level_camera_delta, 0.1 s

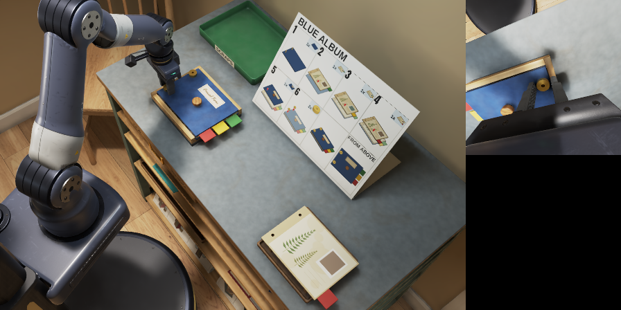R -200 1132 956, 0 100 1, -58 -1 81, 32. Base. Camera 1196, -1 84 53, 100 1 0

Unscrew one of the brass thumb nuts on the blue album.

R500501500500525500500 B500500500
